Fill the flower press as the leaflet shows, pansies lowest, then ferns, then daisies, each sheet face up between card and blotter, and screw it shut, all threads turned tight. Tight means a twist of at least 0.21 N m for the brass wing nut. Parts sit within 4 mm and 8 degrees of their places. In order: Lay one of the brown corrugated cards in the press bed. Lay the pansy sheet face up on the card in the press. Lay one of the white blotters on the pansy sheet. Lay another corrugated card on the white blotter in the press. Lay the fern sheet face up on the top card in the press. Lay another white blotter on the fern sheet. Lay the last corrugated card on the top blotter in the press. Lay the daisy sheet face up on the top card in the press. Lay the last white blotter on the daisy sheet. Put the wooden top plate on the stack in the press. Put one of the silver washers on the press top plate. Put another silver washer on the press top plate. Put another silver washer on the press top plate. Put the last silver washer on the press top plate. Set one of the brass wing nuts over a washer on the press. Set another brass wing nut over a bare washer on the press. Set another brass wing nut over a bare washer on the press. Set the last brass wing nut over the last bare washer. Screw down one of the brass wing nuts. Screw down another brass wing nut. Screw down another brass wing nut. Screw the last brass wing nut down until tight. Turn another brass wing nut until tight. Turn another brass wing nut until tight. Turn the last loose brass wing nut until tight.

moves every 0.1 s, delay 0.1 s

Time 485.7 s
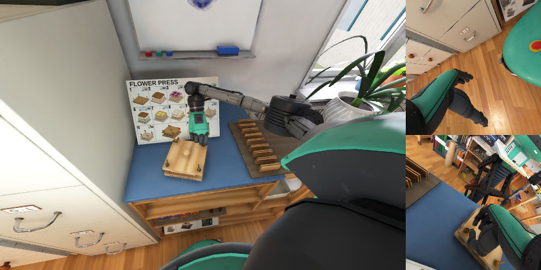C546 R503619358504600505517504401003t518534607i519560608m506543574r490540566l479539560e557559329 L418728186502592461552466422096t515512623i521394624m504394625r487393622l472396602e426593166 E467543

hold
hold
R500500500
hold
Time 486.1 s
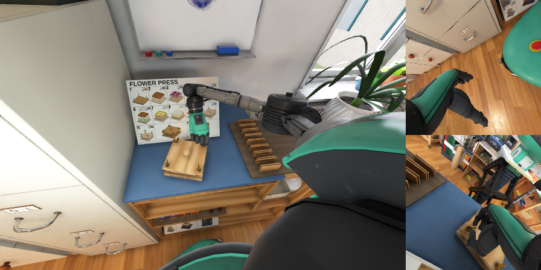C546 R504620359504600505523504403003t518534607i519560608m506543574r490540566l479539560e555558330 L418728186502592461552466422096t515512623i521394624m504394625r487393622l472396602e426593166 E467543

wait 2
R500507498
R501514496
R501515496
R500510498501501500500
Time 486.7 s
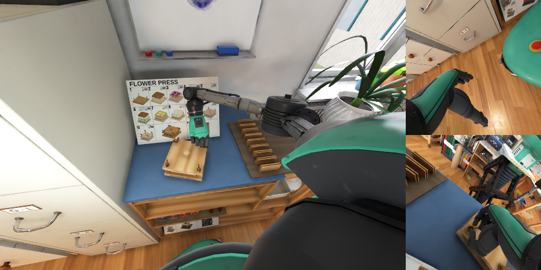C546 R504624358504600505523504403003t518534607i519560608m506543574r490540566l479539560e555559329 L418728186502592461552466422096t515512623i521394624m504394625r487393622l472396602e426593166 E467543

R500505500501508500500
R500502500501517501500
R501500501501528502500
R500499501502536502500
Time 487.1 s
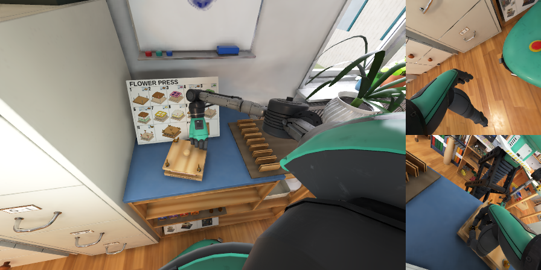C546 R504626358504600506507505400003t518534607i519560608m506543574r490540566l479539560e557561328 L418728186502592461552466422096t515512623i521394624m504394625r487393622l472396602e426593166 E467543

R501499501502541502500
R500500500502542503500e535496491
R500500500502542503500i499500500
R500500501503542503500
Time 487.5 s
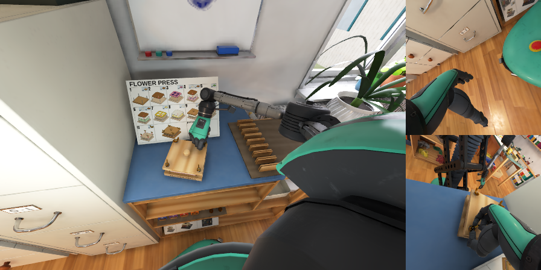C546 R503626358505600506452507413004t517533607i519561608m506543574r490540566l479539560e568561326 L418728186502592461552466422096t515512623i521394624m504394625r487393622l472396602e426593166 E467543

R500500501503542503500
R501499501502542503500t501501499
R501499501502541503500
R500500501502541503500
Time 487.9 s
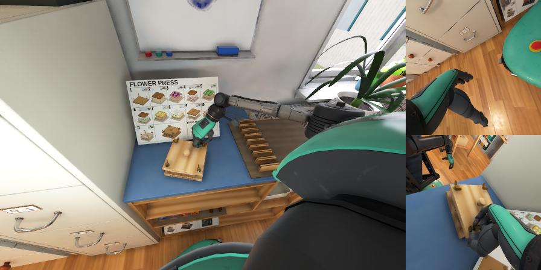C546 R504626359505600505411507454005t517533607i518561608m506543574r490540566l479539560e583558320 L418728186502592462552466422096t515512623i521394624m504394625r487393622l472396602e426593166 E467543

R500500500503542503500t502501499
R501500500503542503500
R501500500502541503500t502502499i500499500
R501500500502539502500
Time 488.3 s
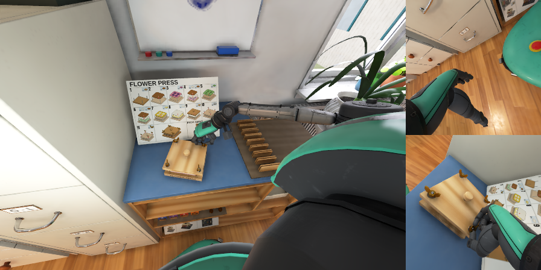C546 R504626359504600506401504511005t516533606i518561608m506543574r490540566l479539560e594552314 L418728186502592462552466422096t515512623i521394624m504394625r487393622l472396602e426593166 E467543

R500500500502538502500t503502499
R500500500502538502500
R500500500502534502500
R500500500502527502500i500498499
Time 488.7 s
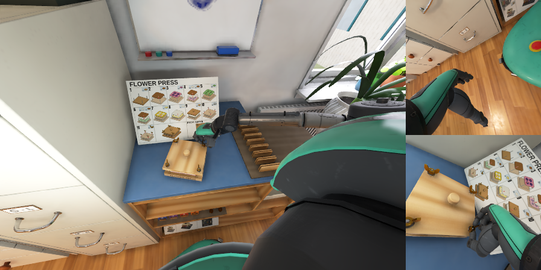C546 R504626358504600505420500559005t516532606i518561608m506543574r490540566l479539560e597550312 L418728186502592461552466422096t515512623i521394624m504394625r487393622l472396602e426593166 E467543

R500500500501522501500
R500499500501520501500t504503500
R500499500501520501500
R499499500502519501500i500498498
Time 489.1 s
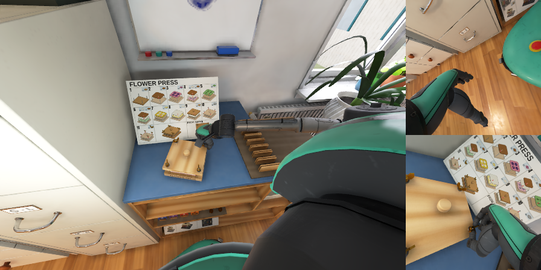C546 R505626358503600505441498581005t517532607i518561608m506543574r490540566l479539560e596553311 L418728186502592461552466422096t515512623i521394624m504394625r487393622l472396602e426593166 E467543

R499500500501519500500
R499500500501519500500t503504498
R499500500501520500500t503504498
R499500500501520500500
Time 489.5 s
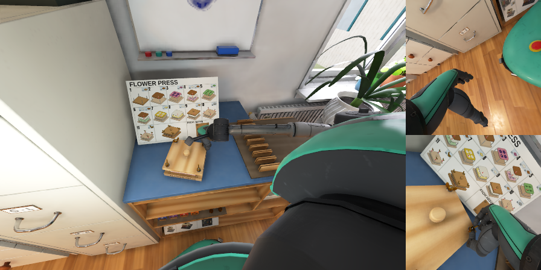C546 R505626358503600506464496593005t517532607i518561607m506543574r490540566l479539560e593557312 L418728186502592461552466422096t515512623i521394624m504394625r487393622l472396602e426593166 E467543

R499500500501519501500
R500500500501519501500
R500500500501520500500t504505498i500498500e485513505
R500500500500520500500
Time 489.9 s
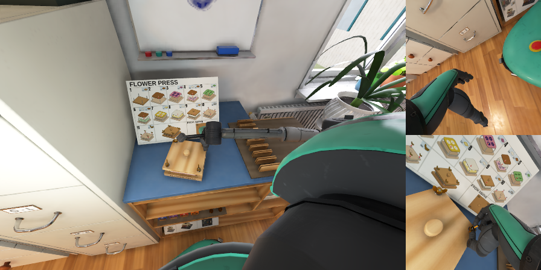C546 R505626358503600506490494599005t517532607i518561607m506543574r490540566l479539560e590563313 L418728186502592461552466422096t515512623i521394624m504394625r487393622l472396602e426593166 E467543

R500500500500520500500t505505497
R500500500501520500500
R500501499501516500500
R500500499500512500500t508506496
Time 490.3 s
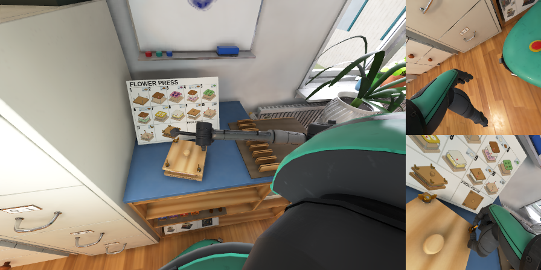C546 R505626358504600506516493598006t515532607i518561608m506543574r490540566l479539560e584568314 L418728186502592461552466422096t515512623i521394624m504394625r487393622l472396602e426593166 E467543

R500500500500509500500i500497499
R500500500500507500500t508506497
R500500500500507500500t509506497
R500500500500500500500
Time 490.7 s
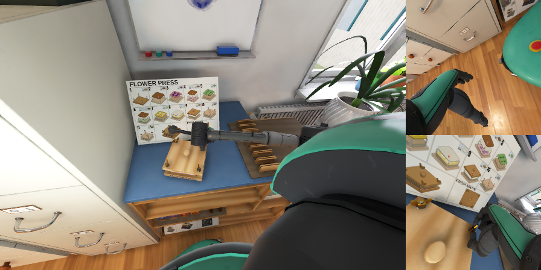C546 R505626358504600506527493596006t515532607i518561608m506543574r490540566l479539560e581571315 L418728186502592461552466422096t515512623i521394624m504394625r487393622l472396602e426593166 E467543

Rt509506497
Rt509506497
Rt509506497i499497500
hold
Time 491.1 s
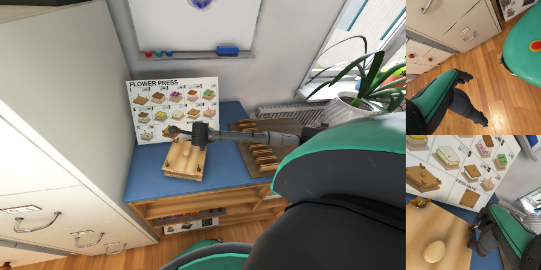C546 R505626358504600506525493597006t516532607i518561608m506543574r490540566l479539560e581571314 L418728186502592461552466422096t515512623i521394624m504394625r487393622l472396602e426593166 E467543

hold
R499500500500506500500t510506497
R499501499500511501500
R499502499501513501500
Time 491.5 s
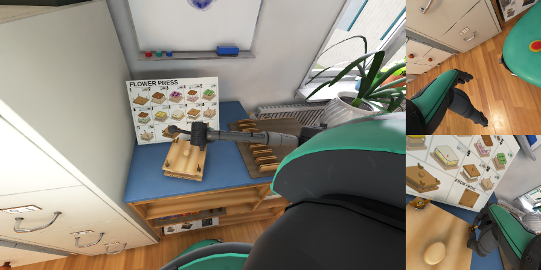C546 R505626358504600506529493595006t516532607i518561608m506543574r490540566l479539560e580571315 L418728186502592462552466422096t515512623i521394624m504394625r487393622l472396602e426593166 E467543

R499502499501513501500
R499503499500514501500t510506497
R499504499500513501500
R499504499500509500500
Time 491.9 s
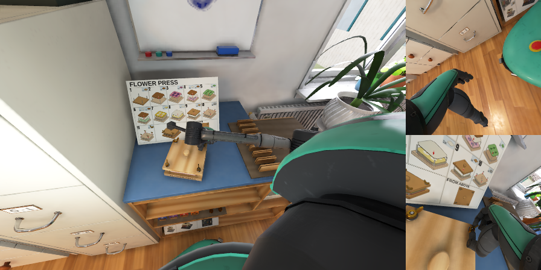C546 R505626358503600506546493589005t517532607i518561608m506543574r490540566l479539560e576575315 L418728186502592462552466422096t515512623i521394624m504394625r487393622l472396602e426593166 E467543

hold
R499503500
hold
hold
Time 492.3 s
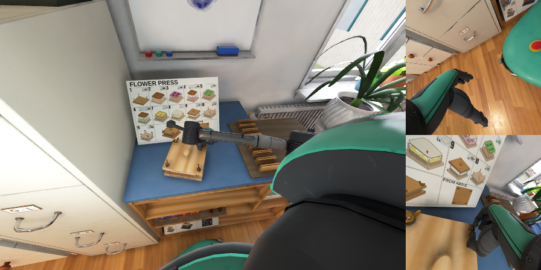C546 R505626358504600507550492586005t517532607i518561607m506543574r490540566l479539560e574576315 L418728186502592462552466422096t515512623i521394624m504394625r487393622l472396602e426593166 E467543

R499503500500502500500
R499504500500503500500
R499504500500504500500
R499504500499504500500
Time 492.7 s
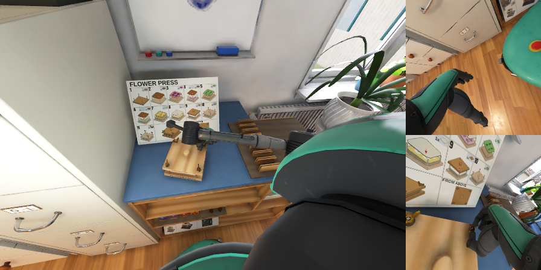C546 R505626358504600507551492585005t517532607i518561607m506543574r490540566l479539560e574576315 L418728187502592462552466422096t515512623i521394624m504394625r487393622l472396602e426593166 E467543

R499504500499504500500
R499504500500504500500
R499504500500503500500
hold
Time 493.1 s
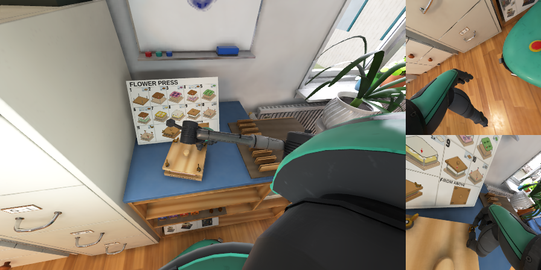C546 R505626358504600507555492583005t517532607i518561607m506543574r490540566l479539560e572577315 L418728186502592462552466422096t515512623i521394624m504394625r487393622l472396602e426593166 E467543

hold
R500500501500500500500
Ri499498501
hold
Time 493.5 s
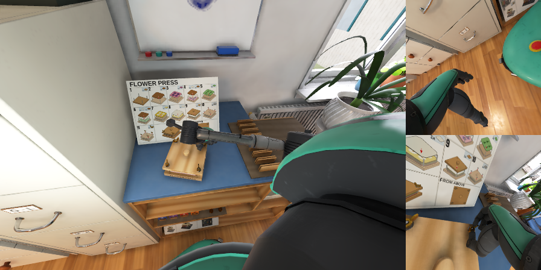C546 R505626358504600507555492583005t518532607i518560608m506543574r490540566l479539560e573577315 L418728186502592462552466422096t515512623i521394624m504394625r487393622l472396602e426593166 E467543

hold
R500500500500500500500t509507496
hold
hold
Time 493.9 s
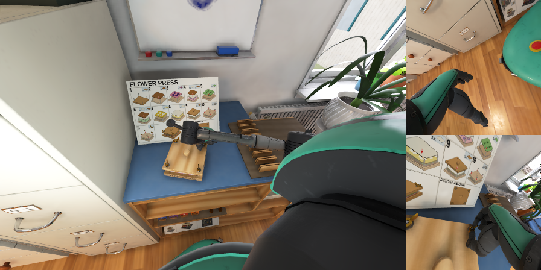C546 R505626358504600507554492584005t518532607i518560608m506543574r490540566l479539560e573577314 L418728186502592462552466422096t515512623i521394624m504394625r487393622l472396602e426593166 E467543

hold
R499502501498485499500t509503497i498503500
R499504501497466498500t509502498i498504500
R499504502498455498500i498504500
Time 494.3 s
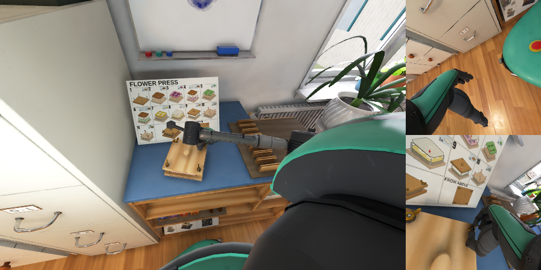C546 R505626358505600506542493591005t521532606i518562608m506543574r490540566l479539560e575576315 L418728186502592462552466422096t515512623i521394624m504394625r487393622l472396602e427593166 E467543

R499500502498456498500t505500500i499502500
R500493501498466498500t500499501i500501500
R500487500499478499500t495497501
R499484499t492497501
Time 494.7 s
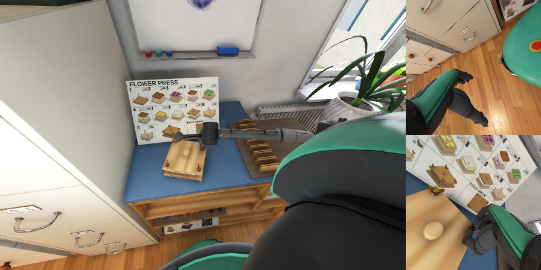C546 R505625358505600506489495599007t527532606i517565608m506543574r490540566l479539560e588565313 L418728186502592461552466422096t515512623i521394624m504394625r487393622l472396602e426593166 E467543

R499484499500497501500t492497500
R499490500
hold
R500500500
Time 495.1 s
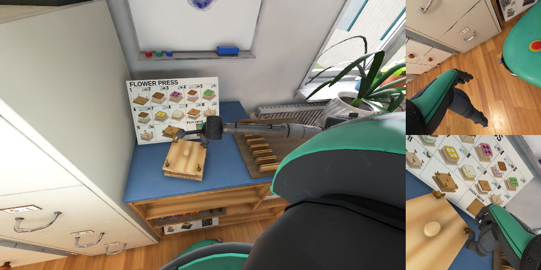C546 R504620358504600506484494599010t518529606i518565608m506543574r490540566l479539560e590561313 L418728186502592462552466422096t515512623i521394624m504394625r487393622l472396602e427593166 E467543

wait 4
R501500500
hold
hold
hold
R500500500499480498500t500503500i500498499
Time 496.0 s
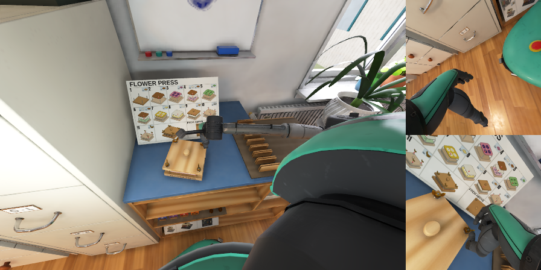C546 R505620358503600506484494599010t518529606i518565608m506543574r490540566l479539560e591561313 L418728186502592461552466422096t515512623i521394624m504394625r487393622l472396602e426593166 E467543

R500500500498461497500i501496498m500500499
R500500501497451497500t500501501i500497500m500501500
R500500500497450497500t500500499i500499500m500501500
R500499501497453498500t500504498i500496498m500500499r500500498l500500498e507478500
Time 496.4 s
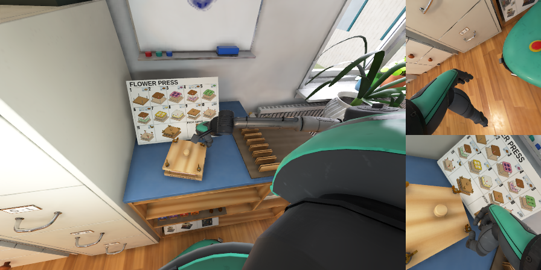C546 R504621358505600506437499578007t518531606i518562608m506544574r490540566l479539560e596553311 L418728186502592462552466422096t515512623i521394624m504394625r487393622l472396602e426593166 E467543

R499498501498457499500t500501500i500499500m500500501r500500501l501500500
R499498502498460499500t500502500i500497499m500499500r500500499l500500499
R499499501498460499500t500500501i500501501m500500501r500500501l500500501
R498499501497462499500t500502500i500498500
